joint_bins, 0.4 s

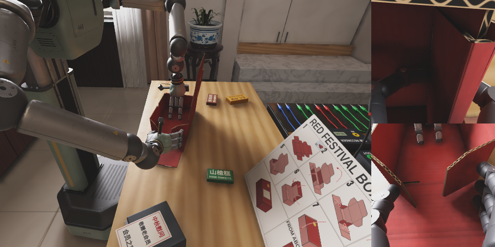R joints 55 62 -97 92 -16 42 127, 458 -164 47, 4 92 -39, 100 -4 0, 94, tips 0 -52 150, 23 59 150, 0 60 150, -23 59 150. L joints 86 21 -117 101 -68 -14 78, 465 118 11, 7 10 -99, 4 99 10, 5, tips 0 13 127, 23 -103 129, 0 -9 128, -23 -100 131. Torso joints 733. Base. Camera 619 -817 586, -10 81 -58, 99 15 3

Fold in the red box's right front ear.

127 127 129 130 128 125 129 186 128 117 126 128 132 126 128 131 126 128 131 126 128 128 128 128 128 128 128 0 128 128 128 128 128 128 128 128 128 128 128 128 128 128 128 128
